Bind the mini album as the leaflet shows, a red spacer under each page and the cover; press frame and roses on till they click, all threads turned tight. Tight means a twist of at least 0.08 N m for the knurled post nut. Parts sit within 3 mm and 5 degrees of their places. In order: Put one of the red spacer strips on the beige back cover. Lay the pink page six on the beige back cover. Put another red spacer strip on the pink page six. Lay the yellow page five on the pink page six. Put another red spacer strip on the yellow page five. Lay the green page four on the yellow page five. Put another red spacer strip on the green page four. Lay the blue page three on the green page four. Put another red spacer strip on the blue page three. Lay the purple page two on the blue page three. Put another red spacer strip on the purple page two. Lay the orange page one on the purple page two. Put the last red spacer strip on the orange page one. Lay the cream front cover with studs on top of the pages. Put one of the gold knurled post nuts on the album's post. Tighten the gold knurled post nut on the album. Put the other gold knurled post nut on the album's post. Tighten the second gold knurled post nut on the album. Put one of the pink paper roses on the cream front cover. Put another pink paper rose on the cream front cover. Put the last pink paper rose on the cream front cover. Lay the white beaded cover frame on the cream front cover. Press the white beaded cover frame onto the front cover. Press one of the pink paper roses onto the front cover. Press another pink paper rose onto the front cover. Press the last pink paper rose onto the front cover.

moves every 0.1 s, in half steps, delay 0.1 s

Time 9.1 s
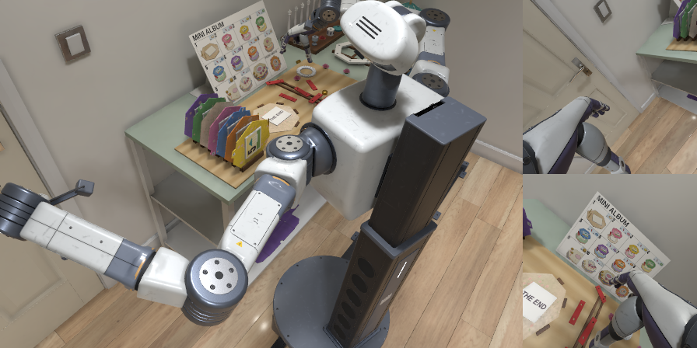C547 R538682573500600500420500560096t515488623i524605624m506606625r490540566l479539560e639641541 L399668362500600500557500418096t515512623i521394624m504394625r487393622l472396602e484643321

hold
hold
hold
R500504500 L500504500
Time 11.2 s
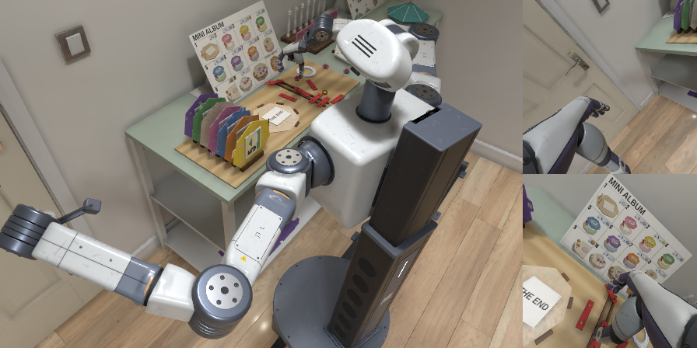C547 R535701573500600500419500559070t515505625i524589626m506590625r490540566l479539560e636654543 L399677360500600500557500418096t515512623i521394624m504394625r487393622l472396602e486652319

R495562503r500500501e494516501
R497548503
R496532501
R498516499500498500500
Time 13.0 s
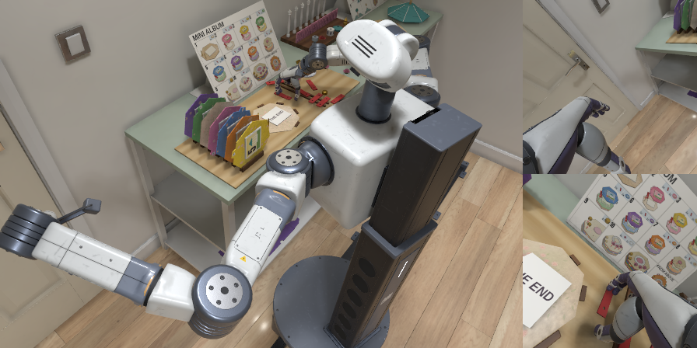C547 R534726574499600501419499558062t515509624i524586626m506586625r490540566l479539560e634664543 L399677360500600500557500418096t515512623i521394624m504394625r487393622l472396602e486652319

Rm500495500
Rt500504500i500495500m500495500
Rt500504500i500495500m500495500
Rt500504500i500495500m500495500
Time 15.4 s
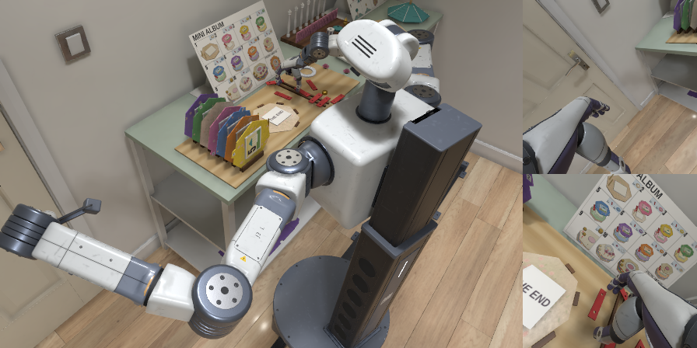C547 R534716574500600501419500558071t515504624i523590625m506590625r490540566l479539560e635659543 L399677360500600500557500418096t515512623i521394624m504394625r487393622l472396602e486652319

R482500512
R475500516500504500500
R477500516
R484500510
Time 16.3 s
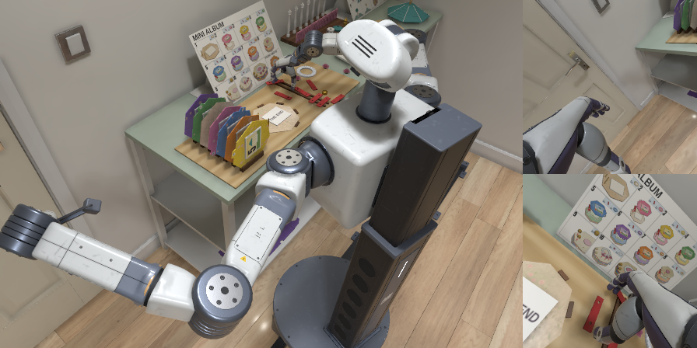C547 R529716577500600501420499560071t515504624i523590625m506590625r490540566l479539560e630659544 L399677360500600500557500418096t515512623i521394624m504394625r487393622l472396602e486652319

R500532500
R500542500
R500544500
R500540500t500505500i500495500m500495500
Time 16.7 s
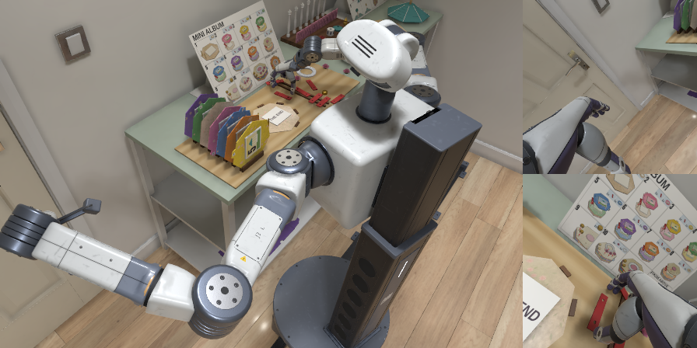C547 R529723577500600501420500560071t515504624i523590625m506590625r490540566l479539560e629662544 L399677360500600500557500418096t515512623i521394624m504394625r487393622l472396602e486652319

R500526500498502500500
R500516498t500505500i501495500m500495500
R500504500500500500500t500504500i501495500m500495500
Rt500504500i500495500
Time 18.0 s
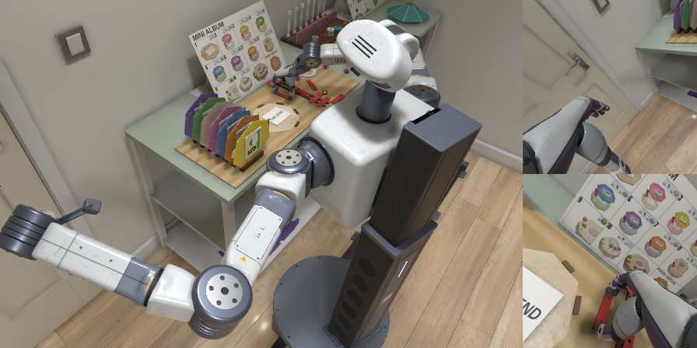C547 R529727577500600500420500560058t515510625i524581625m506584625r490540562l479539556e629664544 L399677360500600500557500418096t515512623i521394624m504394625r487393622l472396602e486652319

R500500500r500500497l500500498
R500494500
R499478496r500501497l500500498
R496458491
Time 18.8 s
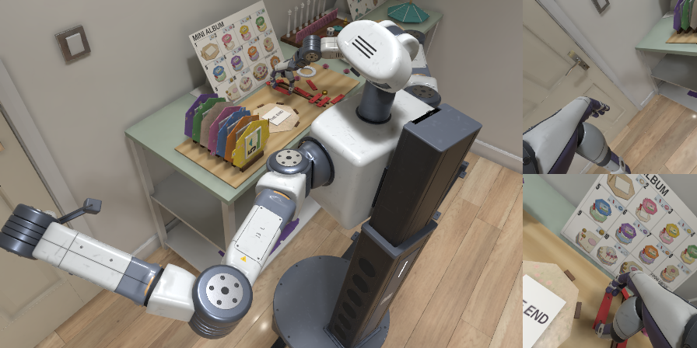C547 R528717572500600500421500561058t514510625i524581625m506584625r490541557l479540552e629659545 L399677360500600500557500418096t515512623i521394624m504394625r487393622l472396602e486653319

R459468403r500501499l500501499 L500500500
R455482394500504498500
R451490386
R451496386500504500500r500502499
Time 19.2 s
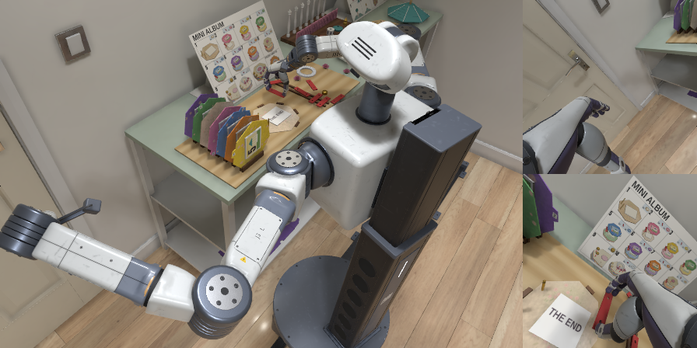C547 R520709555500600500422500563058t514510625i524581625m506584625r490542556l478541551e623656546 L399677360500600500558500418096t515512623i521394624m504394625r487393622l472396602e485653319

R455496394
R460496407498502500500e434492501
R470496431498502500500
R479500454
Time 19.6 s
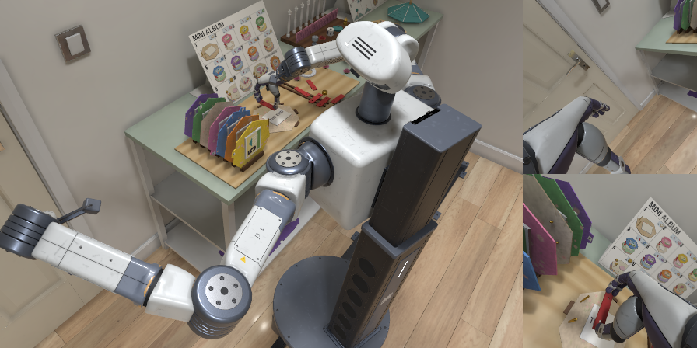C547 R510708532500600500424500565058t514510625i524581625m506584625r490543556l478542551e607654546 L399677360500600500557500418096t515512623i521394624m504394625r487393622l472396602e486652319

R490502474
hold
hold
hold
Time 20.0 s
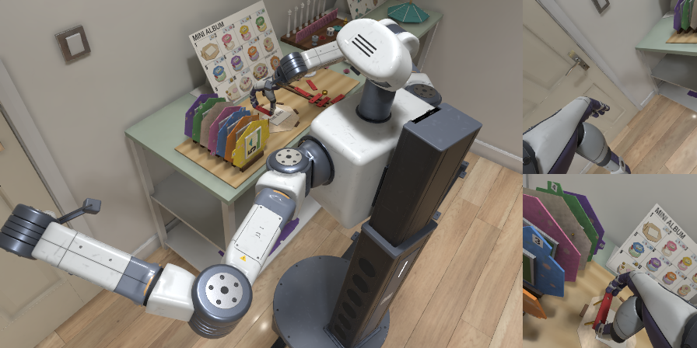C547 R508708527500600500424500565058t514510625i524581625m506584625r490543556l478542551e604655546 L399677360500600500557500418096t515512623i521394624m504394625r487393622l472396602e486652319

R499506502
R498516500
R498528500
R498536500498500500500
R499542502
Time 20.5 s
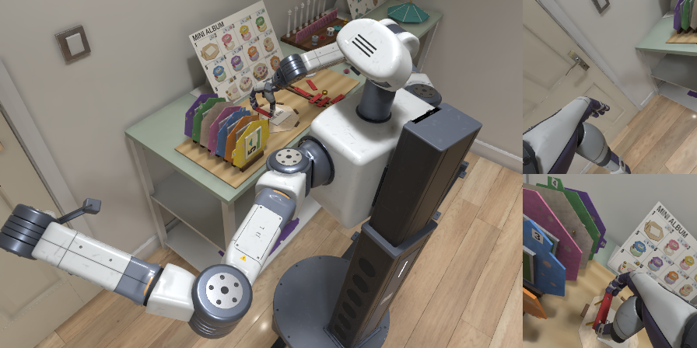C547 R508711527500600500424500565058t514510625i524581625m506584625r490543556l478542551e603656546 L399677360500600500557500418096t515512623i521394624m504394625r487393622l472396602e486652319

R500544502497500503500
R500550502497500503500e506524501
R502550501495500503500
R500542500495500503500t501510499i499496500m500496499r500499502l500499501
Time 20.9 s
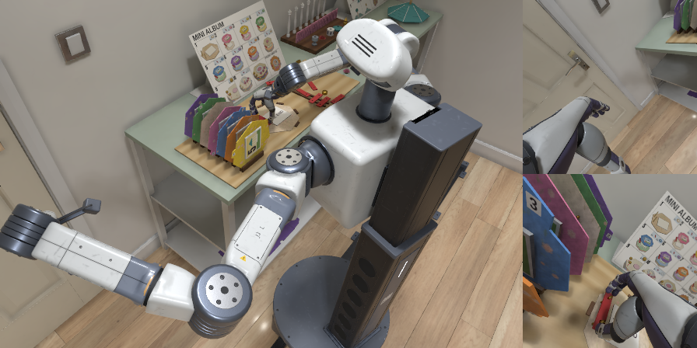C547 R508721527498600497424501565058t514510625i524581625m506584625r490543556l478542551e604662546 L399677360500600500557500418096t515512623i521394624m504394625r487393622l472396602e486652319

R500530500t501501500i500503500m500501500r500498505l500499503
Rt501495500i500508500m500505500r500496507l501497506
Rt500494500i500508500m500505500r500498507l501498507
R500500500m500505500
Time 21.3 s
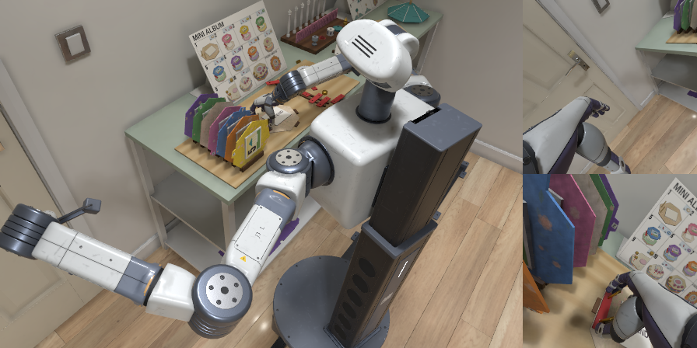C547 R508726527497600495424501565060t515509625i524584625m507585625r490541561l478540554e605665546 L399677360500600500557500418096t515512623i521394624m504394625r487393622l472396602e486652319

Rt500498500m500502500r500501503
Rr500500502
Rr500500501
hold
R500492500
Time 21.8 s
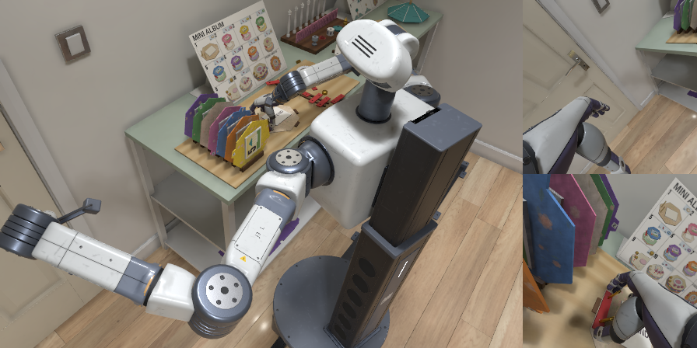C547 R508726527497600495424501565070t515504625i524589625m507590625r490540566l479539559e605665546 L399677360500600500557500418096t515512623i521394624m504394625r487393622l472396602e486652319

R500480500
R500456500
R500432500
R499412496500500502500t500511500i500488500m500488500e502450501 Le502500500
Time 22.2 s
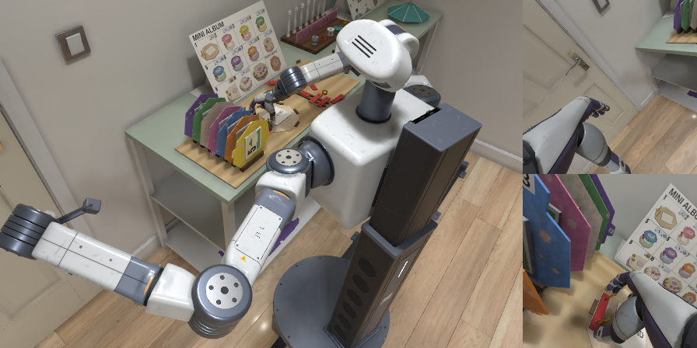C547 R508721527497600495424501565070t515504625i524589625m507590625r490540566l479539559e605663546 L399677360500600500557500418096t515512623i521394624m504394625r487393622l472396602e486652319

R496402493502500501500e500442500
R493402489504500501500t500510500i500488500m500488500e496444499
R492402485504500501500t500510500i500488500m500488500e486450495
R488408482504500501500t500509500i500488500m500488500e482452494
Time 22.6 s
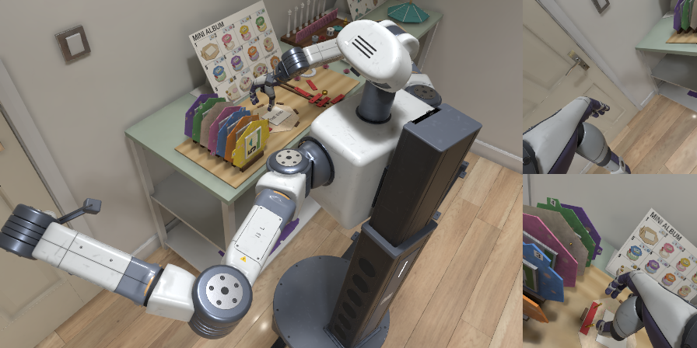C547 R507702526496600497424499565045t515516625i524576625m507576625r490540566l479539559e605653546 L399677360500600500558500418096t515512623i521394624m504394625r487393622l472396602e485653319

R478414476504500501500t500510500i500488500m500488500e471448490
R462422470504500501500t500511500i500494500m500495500
R448430463504500501500t500509500i500495500m500495500
R441440456504500501500t500504499i500496499m500497499
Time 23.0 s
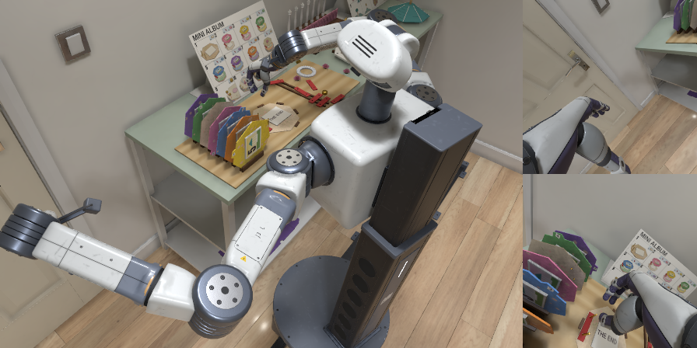C547 R502685521495600500424496565020t515529625i524563626m507564625r490540566l479539559e600644544 L399677360500600500557500418096t515512623i521394624m504394625r487393622l472396602e485652319

R438448455505500503500t500503500i500498500m500498500
R436458447505500503500t500505498i500498499m500498499r500500499
R437474441505500503500t500499500i500501500m500501500r499500500e422472465
R437490433505500503500t500499500m500500501r500500501e421478461
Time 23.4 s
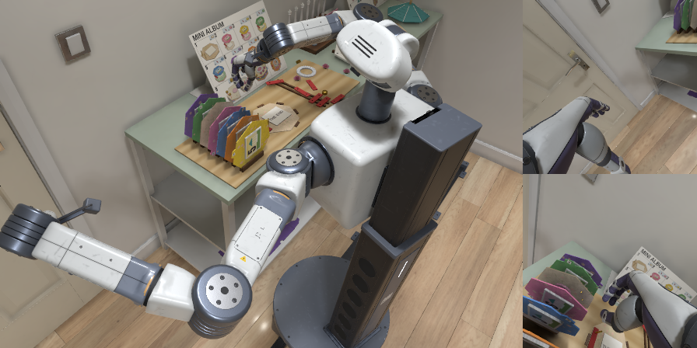C547 R490676512494600503424493565011t515534624i524559625m507561625r490540566l479539559e585637539 L399677360500600500557500418096t515512623i521394624m504394625r487393622l472396602e485652319

R439500430505500503500t500499501m500500501r500500501e420486457
R449504440504500501500e431494461
R463504457e452494470
R480502476
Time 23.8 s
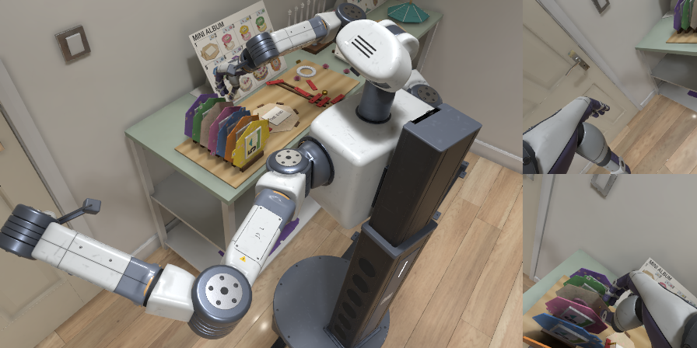C547 R479675500493600506424490565013t515533625i524561625m507561626r490540566l479539559e570634531 L399677360500600500557500418096t515512623i521394624m504394625r487393622l472396602e486652319

R491500490
hold
hold
hold
R502510500
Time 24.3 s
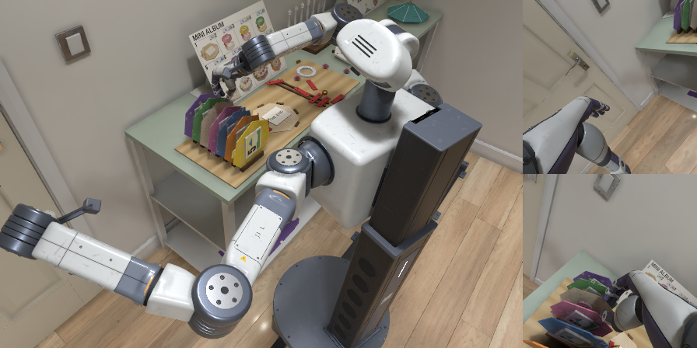C547 R477676497492600506424490565013t515533625i524561625m507561626r490540566l479539559e567633529 L399677360500600500557500418096t515512623i521394624m504394625r487393622l472396602e486652319

R502520500
R501536498
R501544498
R501548498
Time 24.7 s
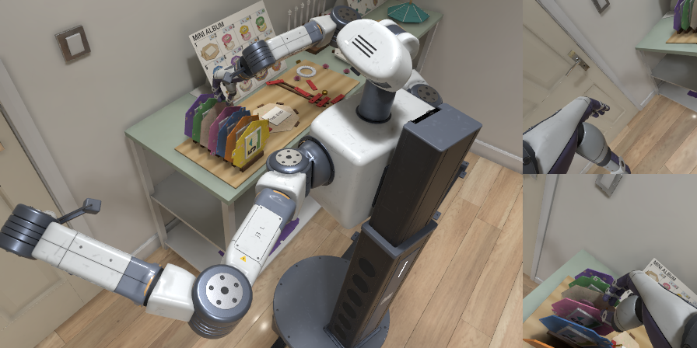C547 R477680497492600506424490565013t515533625i524561625m507561626r490540566l479539559e566635529 L399677360500600500557500418096t515512623i521394624m504394625r487393622l472396602e486652319

R502544500t500506500i500496501m500494500
R502532500
R500518500t500506500i500494500m500494500
R500508500t500505500i500493500m500494500
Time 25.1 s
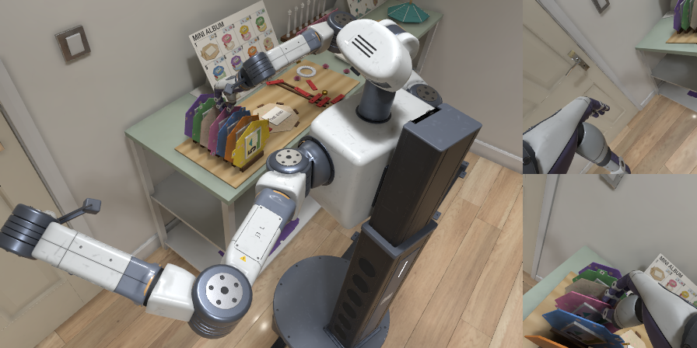C547 R478688497492600506424490565004t515538625i524557626m507556626r490540566l479539559e566640530 L399677360500600500557500418096t515512623i521394624m504394625r487393622l472396602e486652319

Rt500501499i500497499m500498499
Rt502522491i497489495m499490494r500500498l500501499
Rt506541475i495481489m498481487r500500497l501500498
Rt509550462i494475485m497475482r500500497l501501497
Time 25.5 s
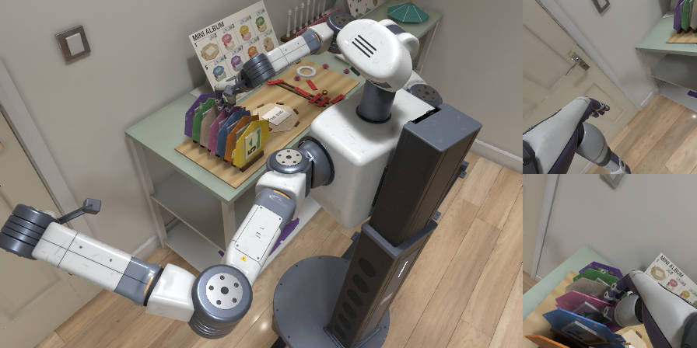C547 R478688497492600506424490564000t515541624i523553625m507553625r490540565l478539559e566640530 L399677360500600500557500418096t515512623i521394624m504394625r487393622l472396602e486652319

Ri494475485r500500497
Ri494474485m498474482r500500497l501500497
Rt509547464r500500497l500500498
Rr500500497l500500498
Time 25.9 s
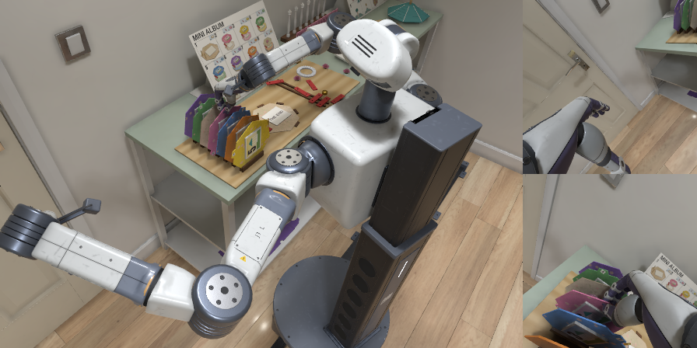C547 R478688497492599507424490564000t515543623i523553625m506553625r490540561l479539555e566640530 L399677360500600500557500418096t515512623i521394624m504394625r487393622l472396602e486652319

R500496500
R500488500r500501497l500501498
R505476505e511482502
R511460512e520476506
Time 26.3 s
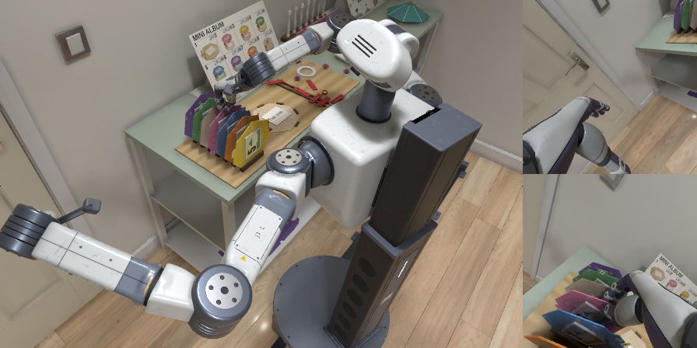C547 R478687497492599506424490564000t515543623i523553625m506553625r490541558l479540553e566640530 L399677360500600500557500418096t515512623i521394624m504394625r487393622l472396602e486652319

R523444528r500501499l500501499e536470512
R536436541e552470521
R551438560
R565448575m498474481r499501499l500501499
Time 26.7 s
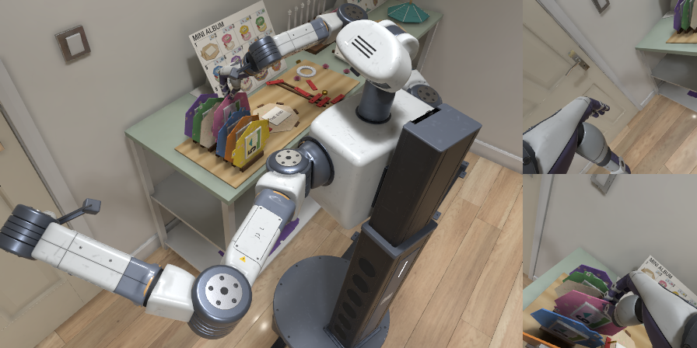C547 R483677503492599507424490564000t515543623i523553625m506553625r490542557l478541552e572635532 L399677360500600500557500418096t515512623i521394624m504394625r487393622l472396602e485653319

R573462586
R577474591e607504537
R574484589498500500500e603508529
R568490581494504499500
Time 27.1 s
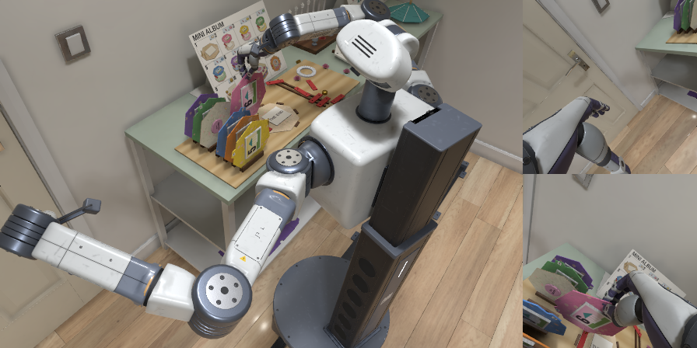C547 R497670520492599506424490564000t515543623i523553625m506553625r490542556l478542551e590634540 L399677360500600500557500418096t515512623i521394624m504394625r487393622l472396602e485652319

R560494570487510499500
R548500555481516496500
R535504543475520498500
R527508535470524497500
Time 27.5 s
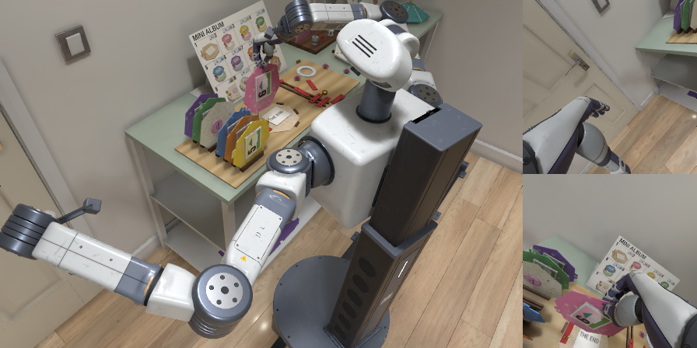C547 R508669532493600497429497570000t515543623i523553625m506553625r490542556l478542551e606637543 L399677360500600500557500418096t515512623i521394624m504394625r487393622l472396602e486652319

R523510529467526498500
R520510526467526498500
R520512522467526498500
R519514520466526496500
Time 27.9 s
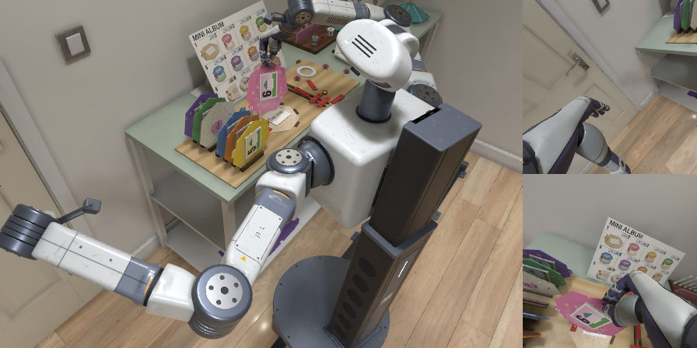C547 R512671537492597477442515580000t515543623i523553625m506553625r490542556l478542551e610640544 L399677360500600500557500418096t515512623i521394624m504394625r487393622l472396602e486652319

R517516521466526496500
R517518521467526498500
R520522522467528498500e517514502
R522526524467526498500
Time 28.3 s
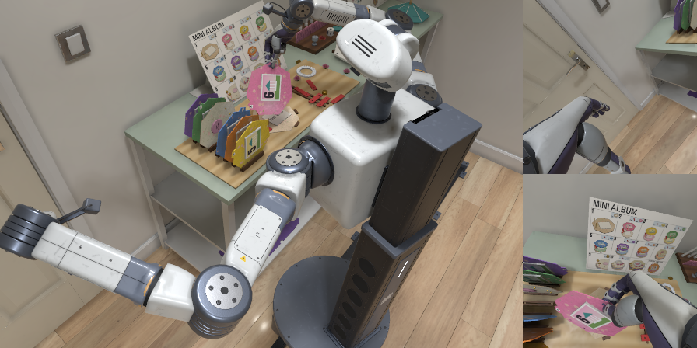C547 R516674540488589457457535583000t515543623i523553625m506553625r490542556l478542551e612644545 L399677360500600500557500418096t515512623i521394624m504394625r487393622l472396602e486652319

R524528525467526498500
R524530523467526498500
R521532522467526498500
R521536522466526496500
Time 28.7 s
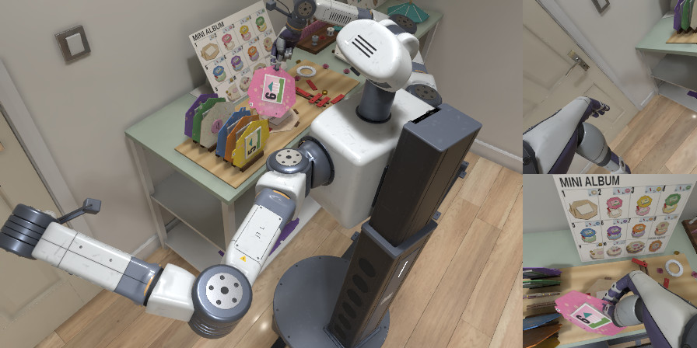C547 R520679544481578440473554580000t515543623i523553625m506553625r490542556l478542551e616648546 L399677360500600500557500418096t515512623i521394624m504394625r487393622l472396602e486652319

R521538520467526498500
R521540520467526498500
R521542518467526498500
R521544518467526498500
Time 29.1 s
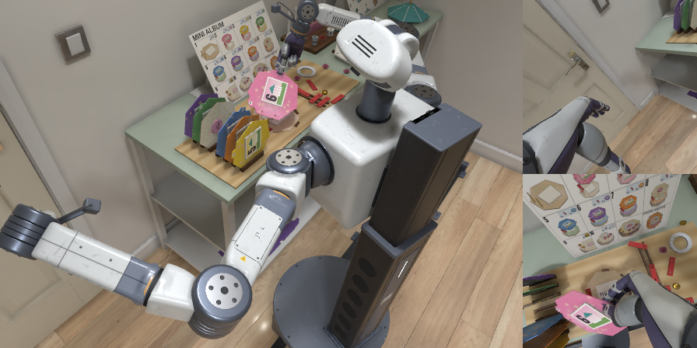C547 R523686547470563428487572569000t515543623i523553625m506553625r490542556l478542551e620654546 L399677360500600500557500418096t515512623i521394624m504394625r487393622l472396602e486652319

R521544520467526498500
R521544520467526498500
R523546519467526498500
R523548519467526498500
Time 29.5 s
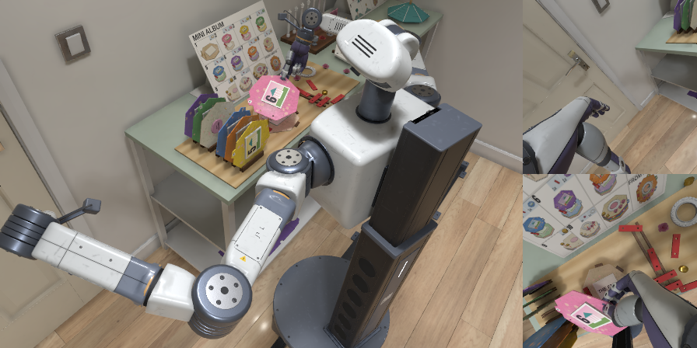C547 R527694551458547422500586552000t515543623i523553625m506553625r490542556l478542551e625660545 L399677360500600500557500418096t515512623i521394624m504394625r487393622l472396602e486652319

R523548519467526498500e521522495
R523546519467526498500e518522496
R522544515469524497500
R520540514470522497500
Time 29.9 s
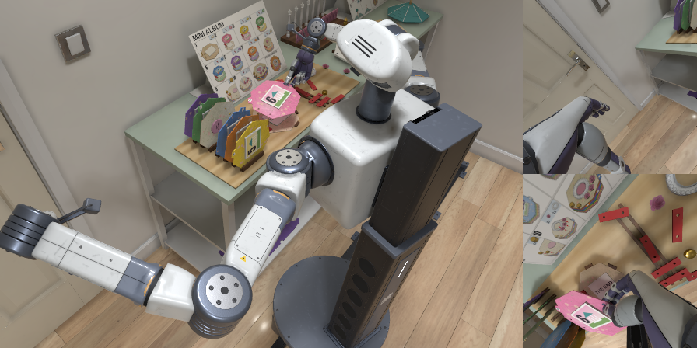C547 R531702554445530422509595530000t515543623i523553625m506553625r490542556l478542551e629666544 L399677360500600500557500418096t515512623i521394624m504394625r487393622l472396602e486652319

R515530513477516499500
R510522508485512499500i494475485m498473480r500501499
R507512504492506500500
hold
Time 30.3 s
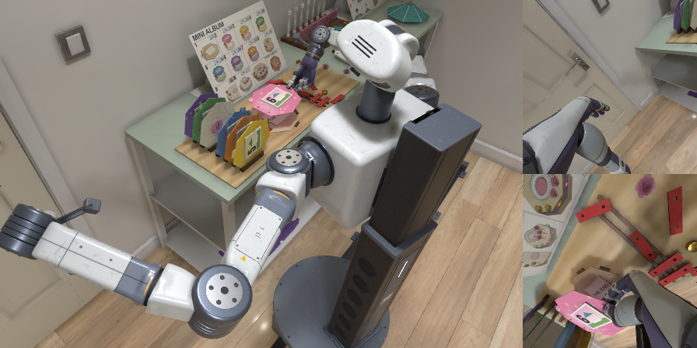C547 R533708557437520425512598516000t515543623i523553625m506553625r490543556l478542551e631670543 L399677360500600500557500418096t515512623i521394624m504394625r487393622l472396602e485653319

hold
hold
R500508500
R500518500502500500500
R500524500
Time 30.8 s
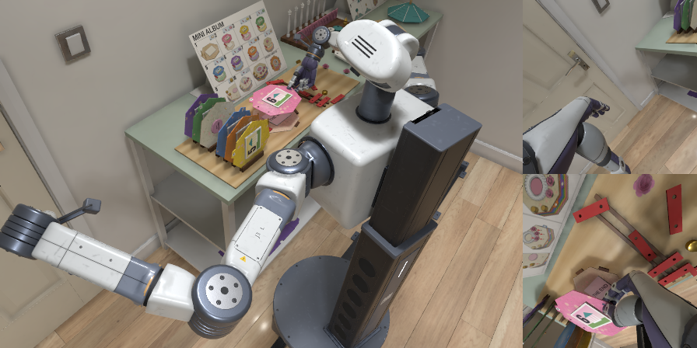C547 R534708557437519425512598515000t515543623i523553625m506553625r490543556l478542551e631671543 L399677360500600500557500418096t515512623i521394624m504394625r487393622l472396602e485653319

R500524502t508546465
R500522502
R500520500
R500516500
